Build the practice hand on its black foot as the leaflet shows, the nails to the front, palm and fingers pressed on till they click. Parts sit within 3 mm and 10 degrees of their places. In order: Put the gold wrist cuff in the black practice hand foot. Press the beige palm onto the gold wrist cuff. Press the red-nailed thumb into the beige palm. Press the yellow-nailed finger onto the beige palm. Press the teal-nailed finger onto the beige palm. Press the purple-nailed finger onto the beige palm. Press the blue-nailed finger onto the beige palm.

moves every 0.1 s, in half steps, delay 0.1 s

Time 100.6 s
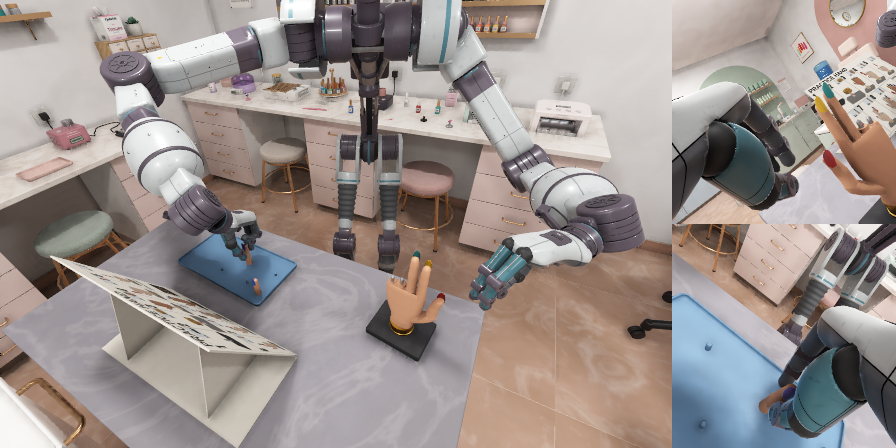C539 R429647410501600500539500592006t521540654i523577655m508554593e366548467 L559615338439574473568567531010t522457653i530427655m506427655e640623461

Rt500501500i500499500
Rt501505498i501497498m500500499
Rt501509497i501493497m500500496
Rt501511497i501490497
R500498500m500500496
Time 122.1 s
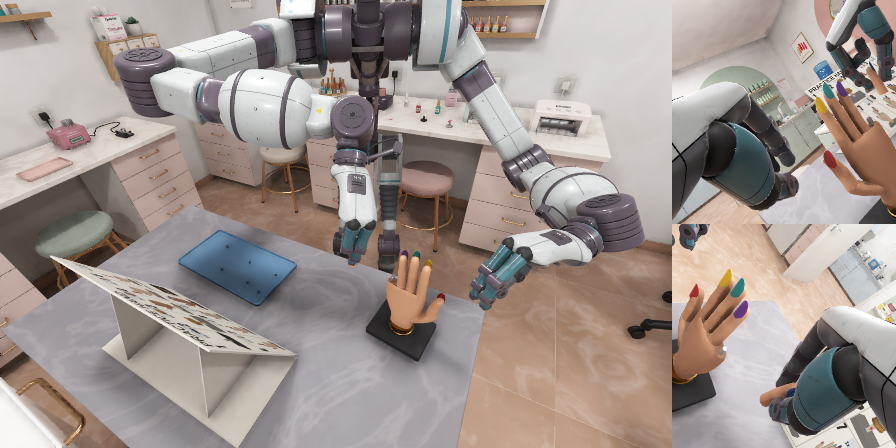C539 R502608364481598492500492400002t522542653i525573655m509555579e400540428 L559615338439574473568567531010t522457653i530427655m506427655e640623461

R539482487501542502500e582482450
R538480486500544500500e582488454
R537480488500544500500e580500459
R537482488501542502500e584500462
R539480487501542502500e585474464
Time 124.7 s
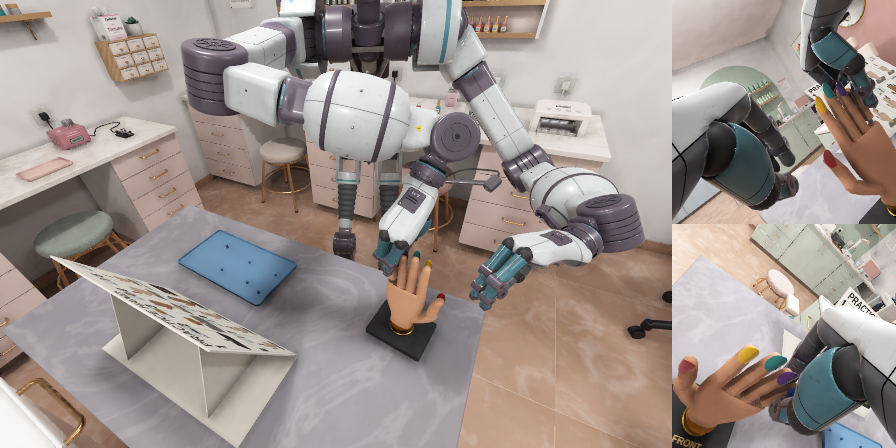C539 R521612358482598506434492426002t522542653i525573655m509555579e442535409 L559615338439574473568567531010t522457653i530427655m506427655e640623461

hold
hold
hold
hold
R500498500
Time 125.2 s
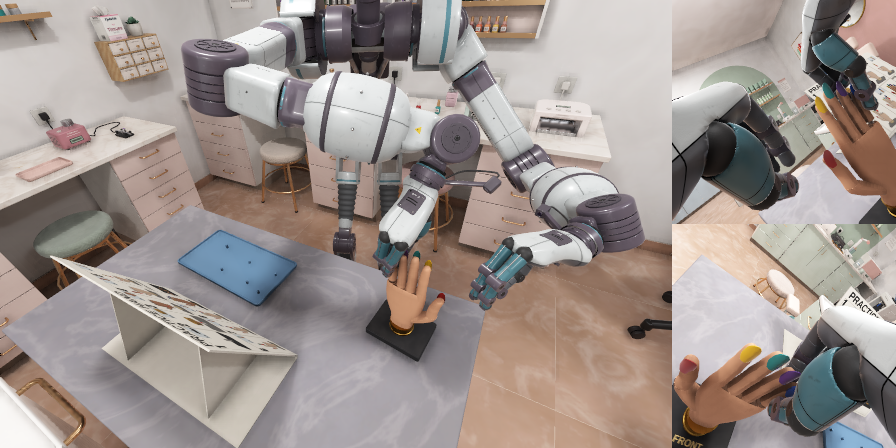C539 R521612358482598506434492426002t524542653i524573655m509555579e443535409 L559615338439574473568567531010t522457653i530427655m506427655e640623461

hold
R500498500
hold
hold
R500506500500498500500t500511497i502489496
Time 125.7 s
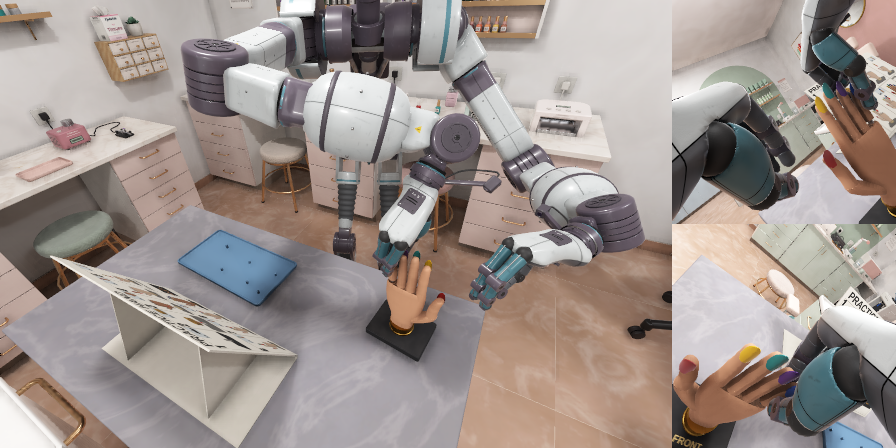C539 R521612358482598506434492426002t524542653i524573655m509555579e442535409 L559615338439574473568567531010t522457653i530427655m506427655e640623461

R500510500500494500500t500512497i502488496m500501500
R498514501t500513496i502487495
R498514501i502487496
hold
hold
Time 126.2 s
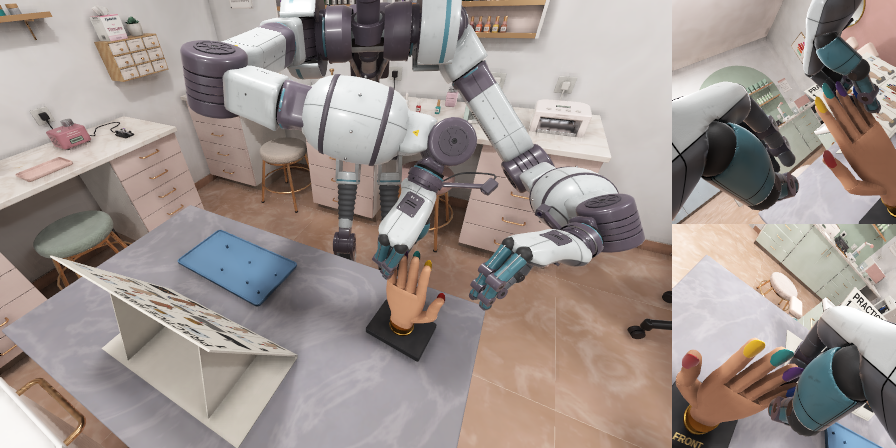C539 R521614358482598505436492424002t523543653i524573654m509556579e442536409 L559615338439574473568567531010t522457653i530427655m506427655e640623461

R500500500e502492499
R500496500
hold
R500496500
hold
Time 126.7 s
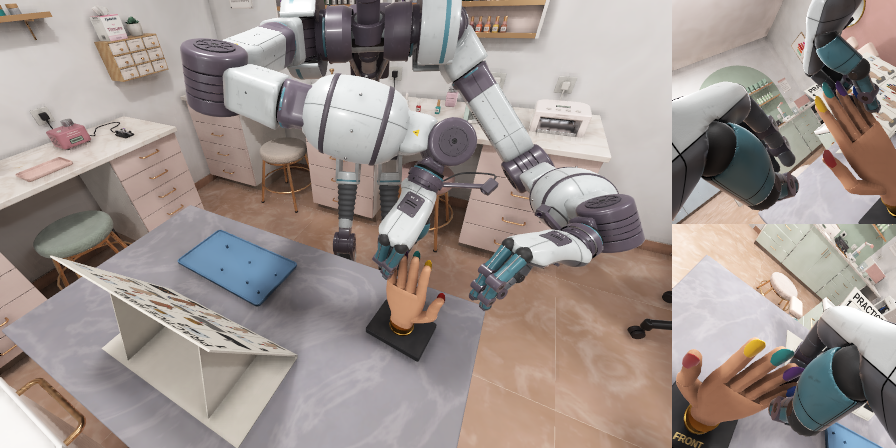C539 R521614358482598505436492424002t523543653i524573655m509556579e442535409 L559615338439574473568567531010t522457653i530427655m506427655e640623461

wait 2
R500500500t500509498i502489497
Rt500503499i501496499
Rt500500499i500501500
R500502500t500500499
Rt500499500i499501500
hold
Rt500497500i499503499
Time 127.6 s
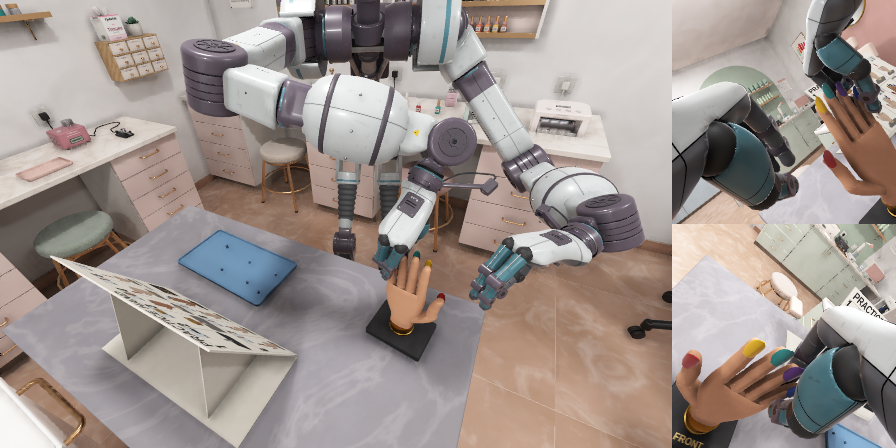C539 R521614358482598505436492424005t523541653i524575655m509556579e442535409 L559615338439574473568567531010t522457653i530427655m506427655e640623461

Rt500493500i499508499m500499503
Rt499493500m500499504
Rm500499509
R500488500m500500505
R500468500
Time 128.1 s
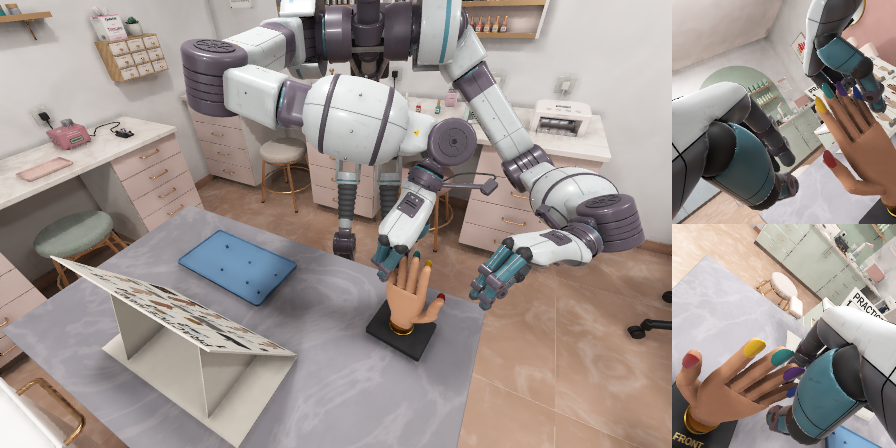C539 R521614358482598505436492424015t522533653i523583654m509555586e442536409 L559615338439574473568567531010t522457653i530427655m506427655e640623461

R500440500t500498500i500502500m500500503e497460502
R500420500e502420503
R502416499e503414505
R502430499m499500503e501440506
R501460502t500499500e497474504
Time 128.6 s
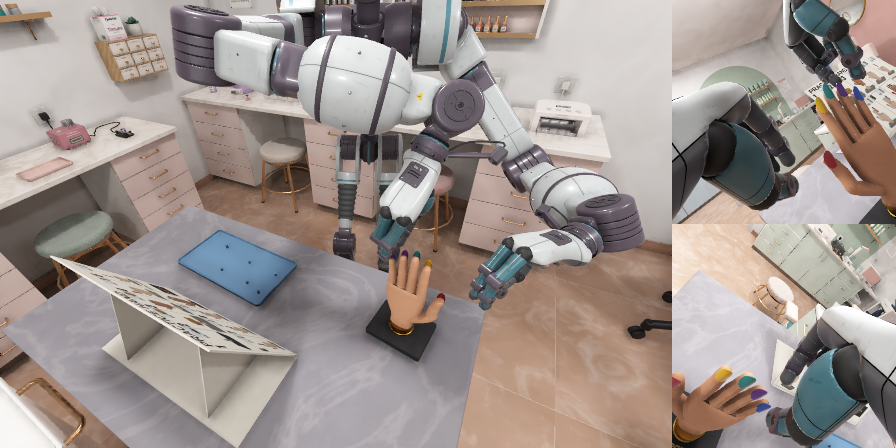C539 R521598358482598505436492424018t522532653i523585654m509555590e442523409 L559615338439574473568567531010t522457653i530427655m506427655e640623461

R499480498m500500502
Rm500500502
hold
hold
hold
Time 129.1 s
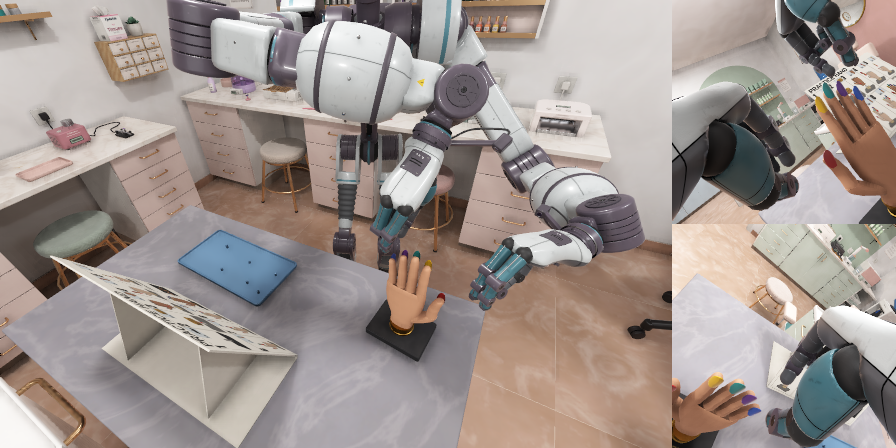C539 R521594358482598505436492424019t522531653i523585654m508554593e442519410 L559615338439574473568567531010t522457653i530427655m506427655e640623461

hold
R498482501t500495500i499505500e498470505 L516494491t500503500i500497500m500497500
R494462506t500491500i499509500e501440511 L536488482t500506500i500494500m500494500
R480440521t500489500i499511500e481426520 L560480471t500509500i500491500m500491500
R464442543t500491500i499508500e467414530 L568480471t500511500i500490500m500490500
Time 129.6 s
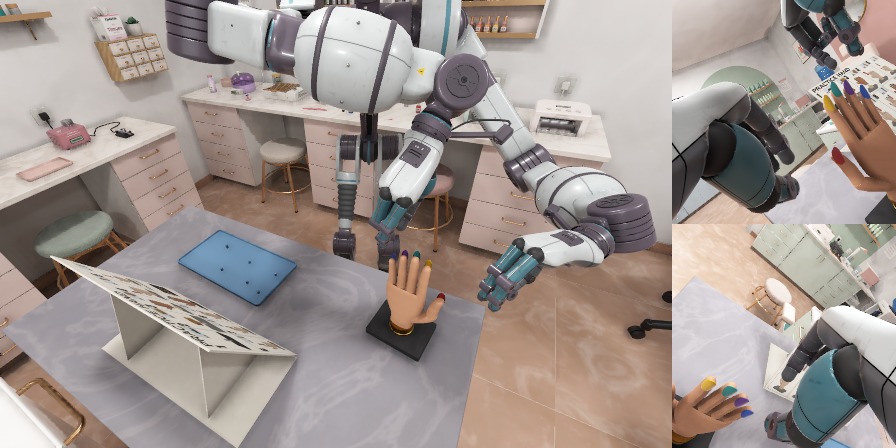C539 R520589358482598505436492424028t522525653i522592654m508554593e442514411 L563613335439574473567567531018t522461653i530423655m506422655e640622460

R443456562e456396543 L560482473t500510500i500491500m500491500
R432468570e444410547 L541482479
R429482574e435444543 L521492488
R435486568e447444544 Le504498495
R450490553e462450538
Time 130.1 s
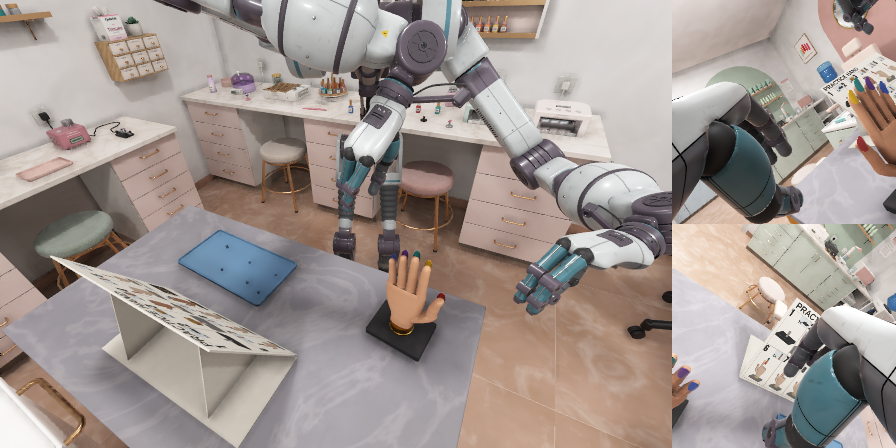C539 R506580375482598504436491424038t522518653i521598654m508554593e430494420 L575610331439574473567567531040t522472653i530412655m506412655e643617456

R468488536e474464528
R483494519
hold
hold
hold
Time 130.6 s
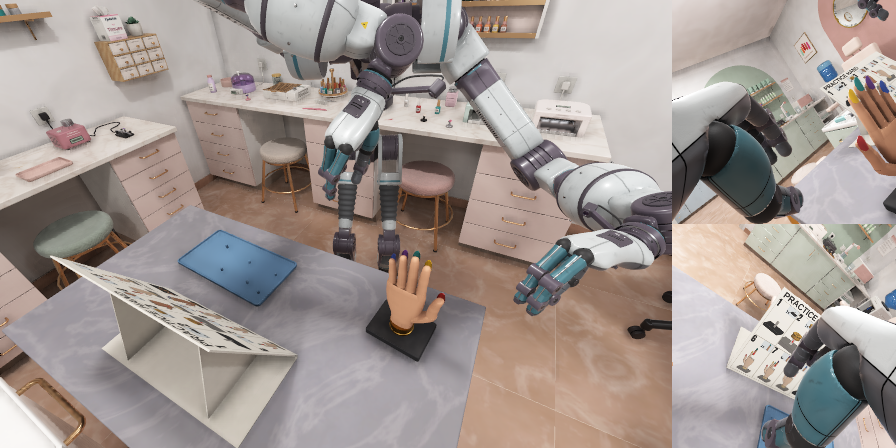C539 R500579381482598505436492424038t522518653i521598654m508554593e424487426 L575610330439574473568567531040t522472653i530412655m506412655e643618455

R501502502500500500500
R501500502
hold
hold
hold
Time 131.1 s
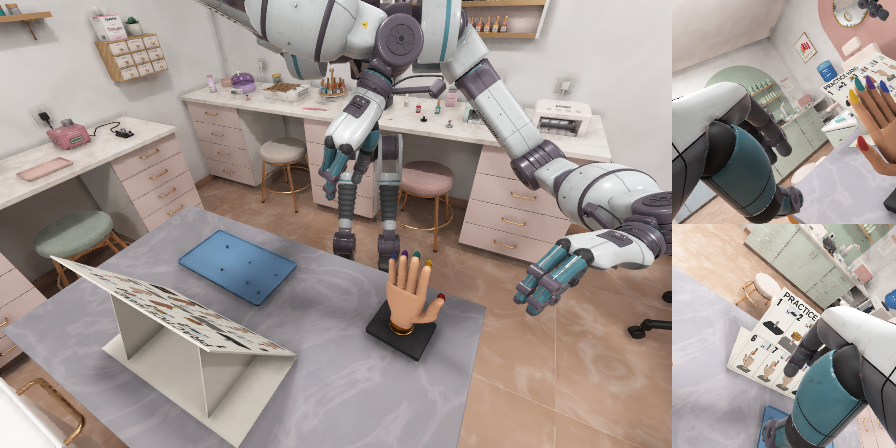C539 R500579381482598505436492424038t522518653i521598654m508554593e424487426 L575610330439574473568567531040t522472653i530412655m506412655e643618455

hold
hold
hold
hold
hold
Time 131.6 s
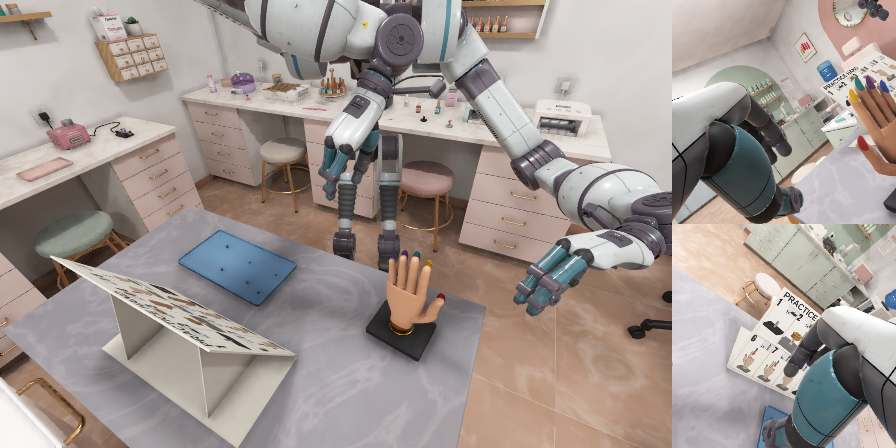C539 R500579381482598505436492424038t522518653i521598654m508554593e424487426 L575610330439574473568567531040t522472653i530412655m506412655e643618455

done
